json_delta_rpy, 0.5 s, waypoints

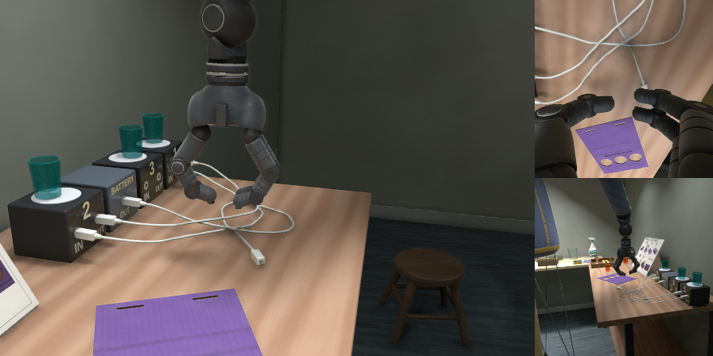R 567 244 89, -3 5 -100, -75 -67 -1, 26, tips 0 -25 158, 15 23 160, -15 24 160. Camera 11 694 365, 68 -66 -31, -69 -72 2

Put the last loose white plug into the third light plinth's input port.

{"arm": {"position": {"x": -36.6, "y": -29.9, "z": -38.9}, "rotation": {"roll": 0.2, "pitch": 0.2, "yaw": 25.9}, "thumb": {"thumb_x": 0.0, "thumb_y": -0.1, "thumb_z": -0.1}, "index": {"index_x": 0.0, "index_y": 0.1, "index_z": -0.1}, "middle": {"middle_x": 0.0, "middle_y": 0.3, "middle_z": -0.6}}}
